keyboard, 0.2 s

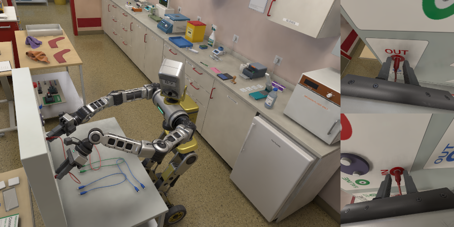R -474 811 836, -53 13 -84, -13 97 22, 30. L -362 823 640, -61 59 -53, -48 26 84, 30. Base. Camera 1168, 7 59 81, 99 -11 0

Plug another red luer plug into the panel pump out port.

R> d1 L> d1 w1
